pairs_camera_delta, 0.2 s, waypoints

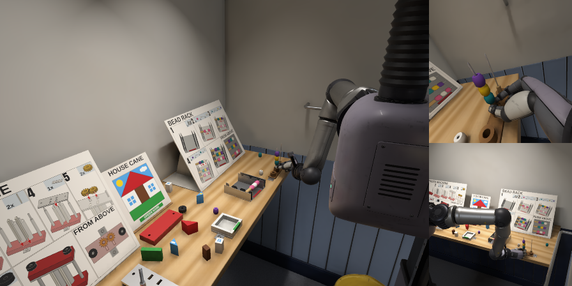R 274 99 1079, -70 15 70, 64 -29 71, 1, tips 13 28 104, 14 46 106, 5 37 60, -8 34 53. Base. Camera 522, -2 -93 -36

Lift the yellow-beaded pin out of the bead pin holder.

position x=+0 y=-1 z=+0 grip=-1 thumb thumb_x=+1 thumb_y=+11 thumb_z=-4 index index_x=+2 index_y=-11 index_z=-4 middle middle_x=+0 middle_y=+0 middle_z=-3 ring ring_x=+0 ring_y=+0 ring_z=-1 | base forward=+0 left=+0 turn_left=+0.0
